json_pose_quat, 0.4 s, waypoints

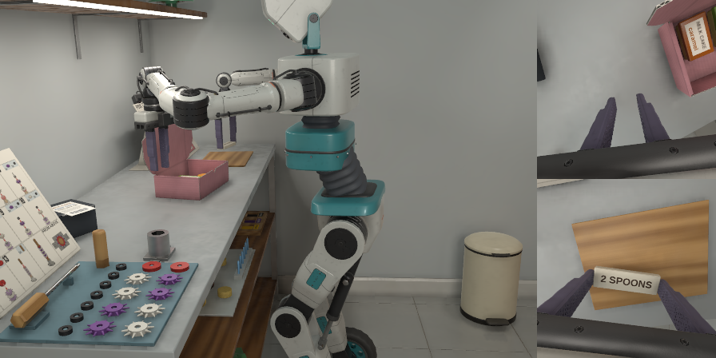R 527 -400 81, 0 0 -100, -10 -99 0, 108. L 476 264 144, 0 0 -100, -26 -96 0, 35. Base. Camera -322 1683 512, 30 -92 -25, -95 -30 -3
{"right": {"position": [0.527, -0.400, 0.081], "rotation": [0.001, 0.999, -0.051, 0.002], "gripper": 0.108}, "left": {"position": [0.476, 0.264, 0.144], "rotation": [0.001, -0.991, 0.133, 0.001], "gripper": 0.035}, "base": [0.000, 0.000, 0.000]}

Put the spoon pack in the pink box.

{"right": {"position": [0.482, -0.276, 0.105], "rotation": [-0.001, 0.999, -0.035, 0.000], "gripper": 0.106}}
